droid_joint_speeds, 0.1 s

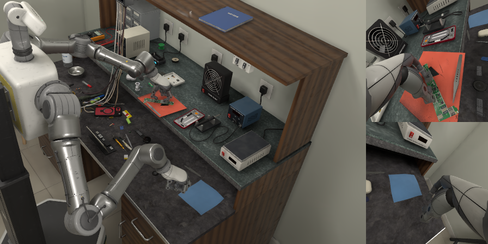R joints -20 43 2 132 9 -88 64, 388 -520 134, 0 0 -100, 69 -72 0, 8, tips 17 33 122, 19 68 124, 7 47 80, -11 44 71. L joints 64 29 -69 91 54 -58 29, 683 -34 176, -4 5 -100, -68 73 7, 16, tips 16 -28 122, 18 -73 122, 7 -47 80, -11 -43 71. Torso joints 772. Base. Camera -344 -1241 1341, 55 55 -63, 75 -65 9

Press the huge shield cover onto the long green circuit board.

[0.01, 0.00, 0.00, 0.00, 0.00, 0.00, 0.00, 0.92, 0.000, 0.000, 0.000, 0.000, 0.000, 0.000, 0.000, 0.000, 0.000, 0.000, 0.000, 0.000, -0.02, -0.02, -0.01, -0.04, -0.01, 0.03, -0.02, 0.83, 0.000, 0.000, 0.000, 0.000, 0.000, 0.000, 0.000, 0.000, 0.000, 0.000, 0.000, 0.000, 0.000, 0.000, 0.000, 0.00]
